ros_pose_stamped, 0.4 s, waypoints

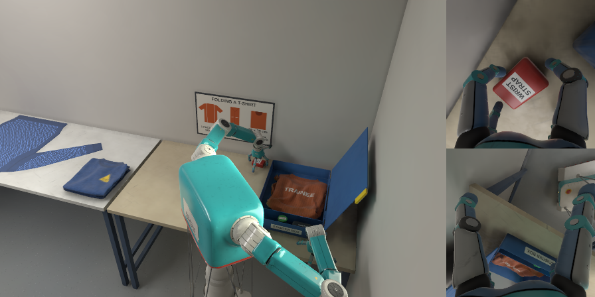R 378 -247 125, 31 19 -93, -53 85 -1, 126, tips 0 -84 117, 97 0 108, 0 91 112, -97 0 108. L 516 574 25, 15 13 -98, 68 -73 0, 102, tips 0 58 123, 40 0 123, 0 -57 124, -96 0 108. Base. Camera -416 -1060 1456, 32 75 -58, 92 -39 -1
right_pose: {position: {x: 0.3783, y: -0.2472, z: 0.1250}, orientation: {x: -0.270, y: 0.945, z: 0.048, w: 0.180}}
right_gripper: {position: 0.1261}
right_thumb: {thumb_x: 0.0000, thumb_y: -0.0837, thumb_z: 0.1170}
right_index: {index_x: 0.0973, index_y: 0.0000, index_z: 0.1075}
right_middle: {middle_x: 0.0000, middle_y: 0.0907, middle_z: 0.1125}
right_ring: {ring_x: -0.0973, ring_y: 0.0000, ring_z: 0.1075}
left_pose: {position: {x: 0.5157, y: 0.5739, z: 0.0250}, orientation: {x: -0.926, y: -0.364, z: -0.093, w: 0.034}}
left_gripper: {position: 0.1016}
left_thumb: {thumb_x: 0.0000, thumb_y: 0.0579, thumb_z: 0.1234}
left_index: {index_x: 0.0396, index_y: 0.0000, index_z: 0.1230}
left_middle: {middle_x: 0.0000, middle_y: -0.0571, middle_z: 0.1237}
left_ring: {ring_x: -0.0960, ring_y: 0.0000, ring_z: 0.1085}
base: {forward: 0.0000, left: 0.0000, turn_left: 0.000}

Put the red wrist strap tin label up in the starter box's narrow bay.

right_pose: {position: {x: 0.3782, y: -0.2472, z: 0.1250}, orientation: {x: -0.270, y: 0.945, z: 0.048, w: 0.180}}
right_thumb: {thumb_x: 0.0000, thumb_y: -0.0845, thumb_z: 0.1171}
right_index: {index_x: 0.0988, index_y: 0.0000, index_z: 0.1067}
right_middle: {middle_x: 0.0000, middle_y: 0.0907, middle_z: 0.1121}
right_ring: {ring_x: -0.0988, ring_y: 0.0000, ring_z: 0.1067}
left_pose: {position: {x: 0.5157, y: 0.5738, z: 0.0252}, orientation: {x: -0.926, y: -0.364, z: -0.093, w: 0.034}}
left_gripper: {position: 0.0615}
left_thumb: {thumb_x: 0.0000, thumb_y: 0.0418, thumb_z: 0.1225}
left_index: {index_x: 0.0392, index_y: 0.0000, index_z: 0.1230}
left_middle: {middle_x: 0.0000, middle_y: -0.0349, middle_z: 0.1240}
left_ring: {ring_x: -0.0961, ring_y: 0.0000, ring_z: 0.1084}
base: {forward: 0.0001, left: 0.0000, turn_left: 0.000}
